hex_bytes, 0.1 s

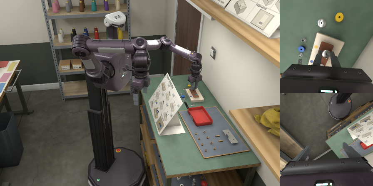R -2 741 1097, 0 100 0, 39 0 92, 110. L 451 1172 1865, 0 100 0, 93 0 37, 28. Base. Camera 1238, -1 55 84, 100 1 0

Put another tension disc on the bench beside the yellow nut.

8008008008008008000007FE8057D9800800800D85800800800
